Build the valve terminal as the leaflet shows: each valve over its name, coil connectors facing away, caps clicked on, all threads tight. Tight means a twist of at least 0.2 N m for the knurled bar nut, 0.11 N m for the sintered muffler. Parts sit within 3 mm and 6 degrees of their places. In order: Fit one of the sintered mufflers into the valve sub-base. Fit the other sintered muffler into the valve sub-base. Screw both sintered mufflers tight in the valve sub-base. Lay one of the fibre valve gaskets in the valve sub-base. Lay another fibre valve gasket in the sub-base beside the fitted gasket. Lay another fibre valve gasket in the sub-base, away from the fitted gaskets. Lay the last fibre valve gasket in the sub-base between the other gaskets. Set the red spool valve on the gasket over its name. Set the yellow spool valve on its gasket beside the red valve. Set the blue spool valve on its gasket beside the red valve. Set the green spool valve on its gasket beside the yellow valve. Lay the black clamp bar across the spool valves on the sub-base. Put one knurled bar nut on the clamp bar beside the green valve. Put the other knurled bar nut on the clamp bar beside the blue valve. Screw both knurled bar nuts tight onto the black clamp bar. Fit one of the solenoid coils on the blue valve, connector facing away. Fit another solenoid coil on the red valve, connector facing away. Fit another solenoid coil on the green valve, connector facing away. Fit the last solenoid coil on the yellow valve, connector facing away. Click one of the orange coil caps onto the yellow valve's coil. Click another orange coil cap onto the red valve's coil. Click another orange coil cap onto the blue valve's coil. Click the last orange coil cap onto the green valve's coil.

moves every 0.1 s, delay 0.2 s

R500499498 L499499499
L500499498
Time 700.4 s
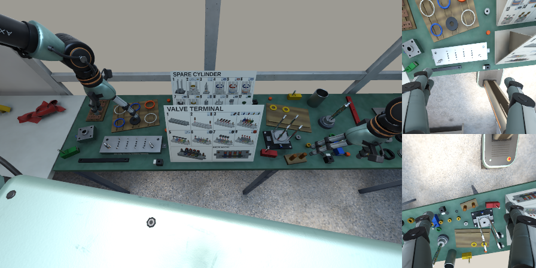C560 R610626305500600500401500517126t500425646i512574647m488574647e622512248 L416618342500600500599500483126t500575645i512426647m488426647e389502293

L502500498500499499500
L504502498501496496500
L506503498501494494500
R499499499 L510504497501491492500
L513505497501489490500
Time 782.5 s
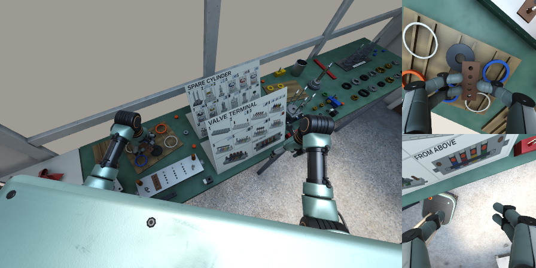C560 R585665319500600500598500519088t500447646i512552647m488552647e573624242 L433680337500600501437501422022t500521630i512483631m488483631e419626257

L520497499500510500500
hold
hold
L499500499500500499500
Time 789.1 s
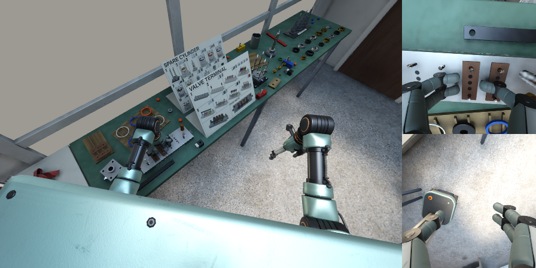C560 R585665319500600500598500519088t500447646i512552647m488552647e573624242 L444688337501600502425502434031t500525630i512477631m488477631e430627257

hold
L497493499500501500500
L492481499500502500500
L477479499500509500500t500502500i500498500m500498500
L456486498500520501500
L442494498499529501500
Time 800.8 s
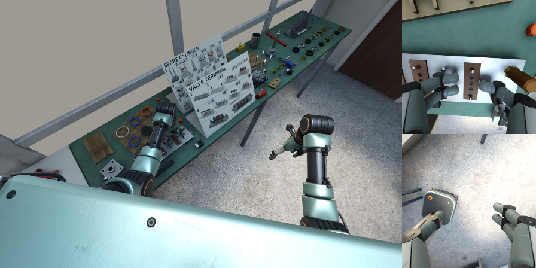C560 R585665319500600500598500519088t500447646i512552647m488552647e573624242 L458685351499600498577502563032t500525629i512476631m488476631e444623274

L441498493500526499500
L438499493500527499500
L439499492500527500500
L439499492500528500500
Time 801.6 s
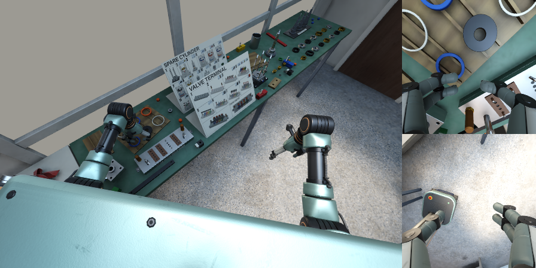C560 R585665319500600500598500519088t500447646i512552647m488552647e574624242 L409682346499600499600501493035t500526629i512475631m488475631e403618268

L441498492501527500500
L442498493501527500500
L440498492500527500500
L442498493500526500500
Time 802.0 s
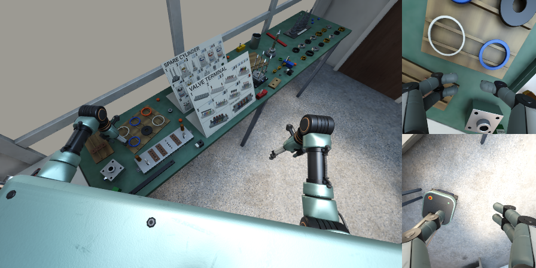C560 R586665319500600500598500519088t500447646i512552647m488552647e574624242 L384682344499600500589501454035t500526629i512475631m488475631e387608265

L449499493500523500500
L461499495500519500500
L477498497501512501500
L492498498
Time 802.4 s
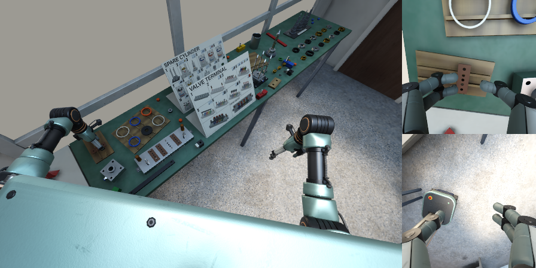C560 R586665319500600500598500519088t500447646i512552647m488552647e574624242 L362682341500600500569500427035t500526629i512475631m488475631e380601267

hold
hold
hold
hold
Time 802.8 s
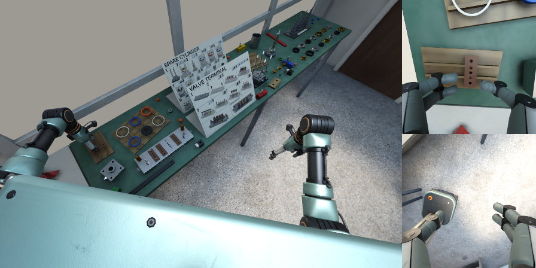C560 R586665319500600500598500519088t500447646i512552647m488552647e574624242 L359682341499600501566501425035t500526629i512475631m488475631e379600267

hold
L502498499
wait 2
L501508498
L501518498500499500500
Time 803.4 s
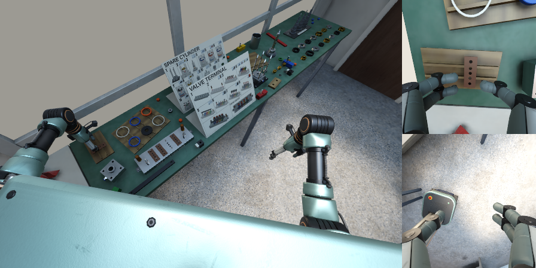C560 R586665319500600500598500519088t500447646i512552647m488552647e574624242 L360682341499600501566501425035t500526629i512475631m488475631e379600266

L502522499
L501520499t500495500i500504500m500504500
L501513499500500500500t500494500i500505500m500505500
L501506499i500505500m500505500
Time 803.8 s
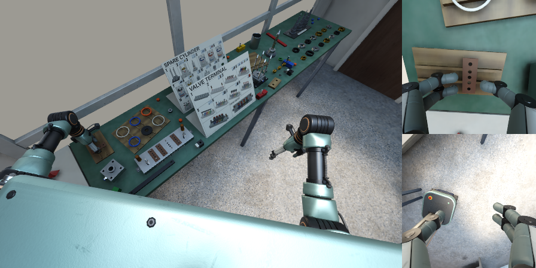C560 R586665319500600500598500519088t500447646i512552647m488552647e574624242 L360690341499600501567501425035t500526629i512475631m488475631e384604270

L500501499t500497500i500505500m500505500
Li500505500m500505500
Lt500503500i500505500m500505500
Lt500501499i500501499m500501499
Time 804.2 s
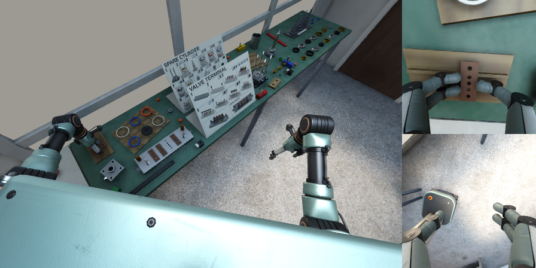C560 R586665319500600500598500519088t500447646i512552647m488552647e574624242 L360692341499600501567501425023t500521629i512480631m488480631e385604271

Lt500498498i500501499m500501499
Li500500499m500500499
L501498498t500496499i500502500m500502500
L502490498
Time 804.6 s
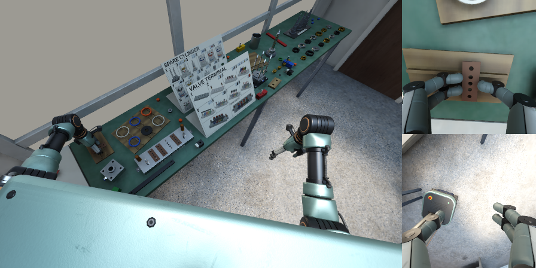C560 R586665319500600500598500519088t500447646i512552647m488552647e574624242 L360693341499600501567501425023t500522628i512482630m488482630e385604271

L506483499500498500500
L524483498500491500500i500503499m500503499
L545487497500484500500
L556491496500481500500t500497499
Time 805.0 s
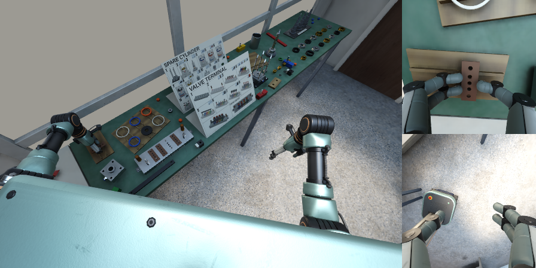C560 R586665319500600500598500519088t500447646i512552647m488552647e574624242 L362688341499600501569501427022t500521629i512482631m488482631e383604267

L559492497500479500500
L559492498500477500500
L557493500500476499500
L558494501500473499500
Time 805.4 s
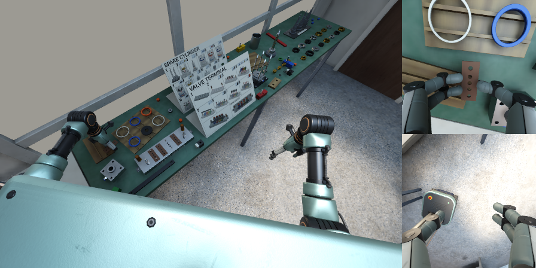C560 R586665319500600500598500519088t500447646i512552647m488552647e574624242 L386685340499600501587502450022t500521629i512482631m488482631e388610262

L558494502500471500500
L558494502500470500500
L559494503500469499500
L558495503500469500500
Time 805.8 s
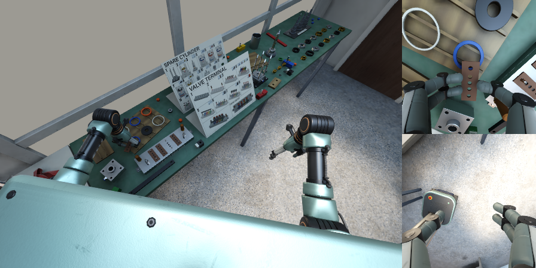C560 R586665319500600500598500519088t500447646i512552647m488552647e574624242 L410682341499600500599501488022t500521629i512482631m488482631e404620262

L557496503499470500500
L558496503500469500500
L555498503500469500500
L542505502500474500500
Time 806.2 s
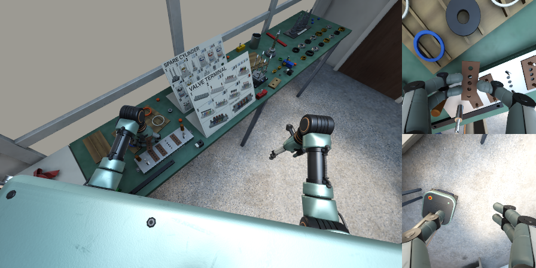C560 R585665319500600500598500519088t500447646i512552647m488552647e573624242 L435681343499600499594501533022t500521629i512482631m488482631e426626264

L529511502500479500500
L513509500500488500500
hold
L499499499
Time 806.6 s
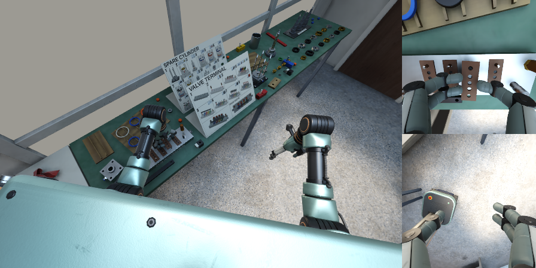C560 R585665319500600500598500519088t500447646i512552647m488552647e573624242 L452683344499600499576502565022t500521629i512482631m488482631e439626266

hold
hold
hold
L499500499
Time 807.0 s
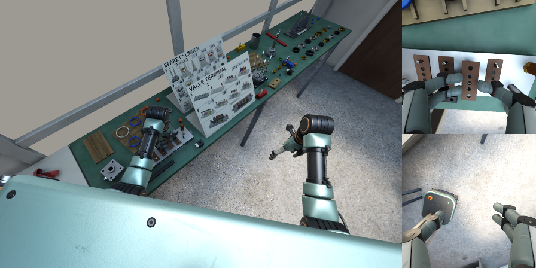C560 R585665319500600500598500519088t500447646i512552647m488552647e573624242 L452684344499600499576501565022t500521629i512482631m488482631e439626266

L498500499
hold
hold
hold
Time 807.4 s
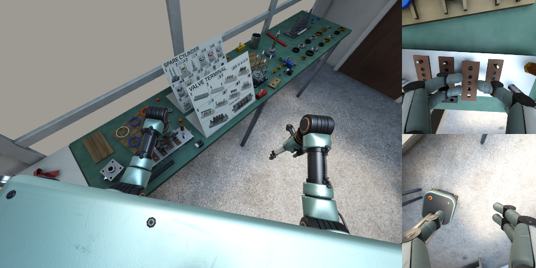C560 R585665319500600500598500519088t500447646i512552647m488552647e573624242 L452684344499600499576501565022t500521629i512482631m488482631e439626266

L500500500
L500501501
L500504500
L500507499
L500508499
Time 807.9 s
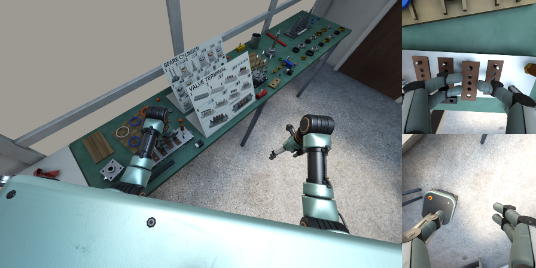C560 R585665319500600500598500519088t500447646i512552647m488552647e573624242 L452685344499600499576501565022t500521629i512482631m488482631e439626266

L499507499
L499504499
hold
hold
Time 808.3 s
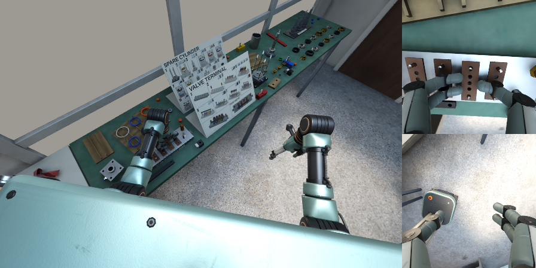C560 R585665319500600500598500519088t500447646i512552647m488552647e573624242 L452688344499600499576501565022t500521629i512482631m488482631e439626266

hold
Lt500498500i500502499m500502499
Lt500500501i500501500m500501500
Lt500502500i500498500m500498500
Lt500503499i500496500m500496500
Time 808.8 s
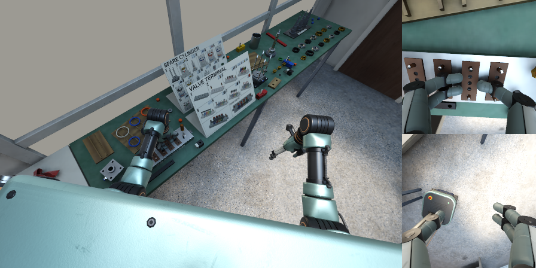C560 R585665319500600500598500519088t500447646i512552647m488552647e573624242 L452688344499600499576501565022t500521630i512482631m488482631e439626266

Lt500504499i500494500m500494500
Lt500502500
hold
hold
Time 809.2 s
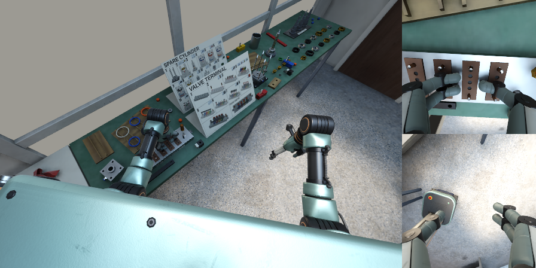C560 R585665319500600500598500519088t500447646i512552647m488552647e573624242 L452688344499600499576501565030t500525629i512477631m488477631e439626266

L500493499
L500482497
L500473488
L500469474
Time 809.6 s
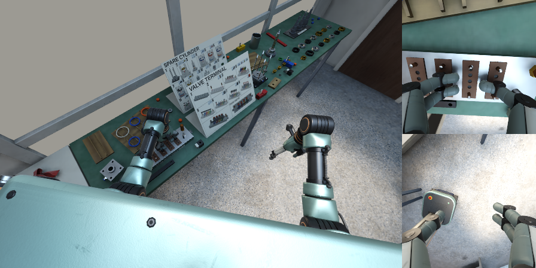C560 R585665319500600500598500519088t500447646i512552647m488552647e573624242 L452685344499600499576501565031t500525629i512476631m488476631e439626265

L499467464
L499467460501500500500
L499472466
L499477472500500499500
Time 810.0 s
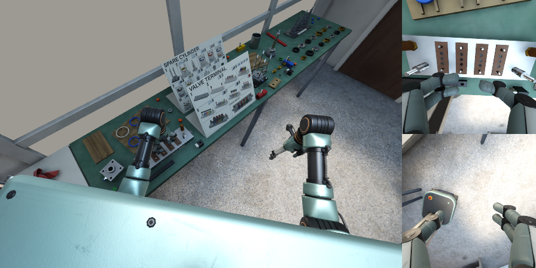C560 R585665319500600500598500519088t500447646i512552647m488552647e573624242 L451671331499600500576500565031t500525629i512476631m488476631e439628254

L499486484
L499494493
hold
hold
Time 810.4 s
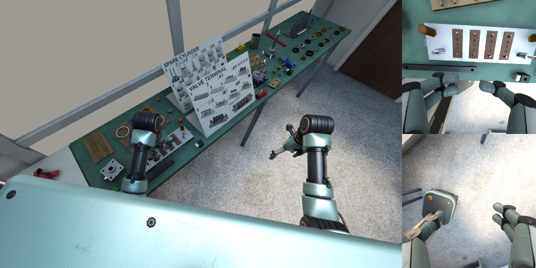C560 R585665319500600500598500519088t500447646i512552647m488552647e573624243 L451665323500600500576500565031t500525629i512476631m488476631e439628247

hold
Lt500502502i500498502m500498502
Lt500512511i500488510m500488510
Lt500530517i500469516m500469516
Lt500540514i500462514m500462514
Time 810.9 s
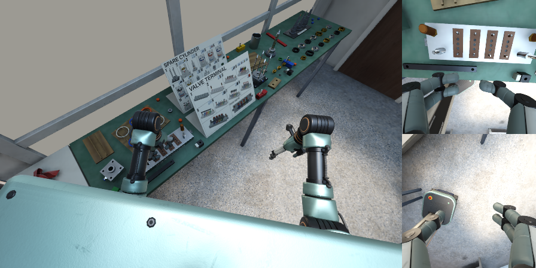C560 R585665319500600500598500519088t500447646i512552647m488552647e573624242 L451665323500600500576500565038t500528633i512473634m488473634e439628247

Lt500536505i500467506m500467506
L500499499t500523499
Lt500510498i500489498m500489498
Li500494499m500494499
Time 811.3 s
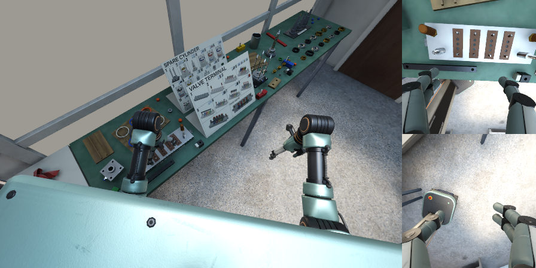C560 R585665319500600500598500519088t500447646i512552647m488552647e573624242 L451665323500600500576500565123t500572647i512432648m488432648e439628247

hold
Lt500492500i500509500m500509500
Lt500488500i500512500m500512500
L500498499t500489500i500511500m500511500
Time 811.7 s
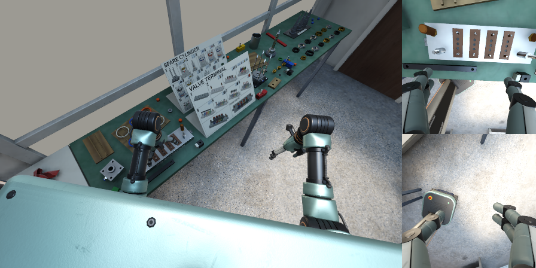C560 R585665319500600500598500519088t500447646i512552647m488552647e573624242 L451665323500600500576500565126t500573646i512429647m488429647e439628247

Lt500491499i500510499m500510499
Lt500493500i500511500m500511500
Lt500494500i500511500m500511500
Lt500494500i500512500m500512500
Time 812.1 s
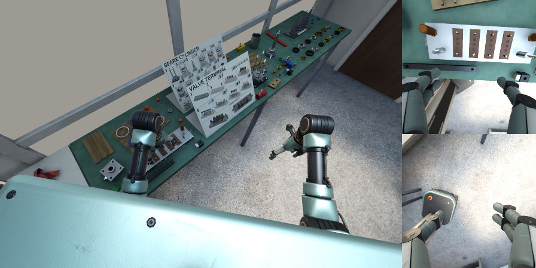C560 R585665319500600500598500519088t500447646i512552647m488552647e573624242 L451664323500600500576500565098t500559646i512444647m488444647e439628247

Lt500493500i500512500m500512500
Lt500492500i500512500m500512500 B501498500
Lt500492500i500512500m500512500 B504494500
Lt500491500i500512500m500512500 B509488500
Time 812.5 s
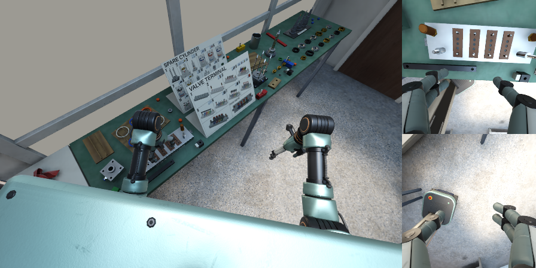C560 R586665319500600500598500519088t500447646i512552647m488552647e574624243 L452664323500600500576500565076t500551646i512458647m488458647e440628248

Lt500491500i500511500m500511500 B514482500
Lt500491500i500505500m500505500 B518477500
Lt500489500i500504500m500504500 B521472500
Lt500488500 B525467500
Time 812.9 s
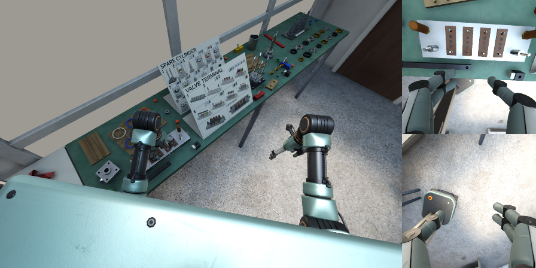C560 R586665320500600500598500519088t500447646i512552647m488552647e574624243 L452664323500600500576500565053t500541646i512470647m488470647e440628248

Lt500498499i500503499m500504499 B529463500
Lt500499500i500501500m500501500 B532459500
R501500499 Lt500498500i500501500m500501500 B534455500
Lt500493499i500503499m500503499 B537451500
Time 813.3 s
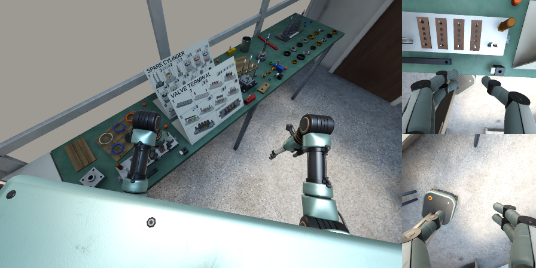C560 R586665320500600500598500519088t500447646i512552647m488552647e574624243 L452664323500600500576500565043t500533645i512473646m488473646e440628248

Lt500499500i500501500m500501500 B540448500
Lt500498500i500499500m500499500 B542446500
B542445500
Li500499500 B543443500
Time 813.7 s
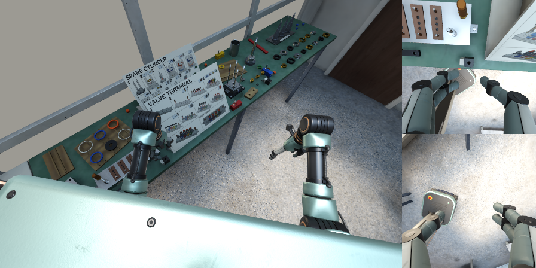C560 R585665319500600500598500519088t500447646i512552647m488552647e573624243 L451664323500600500576500565039t500530645i512474646m488474646e439628248

B543443500
B544443500
B545442500
B543444500
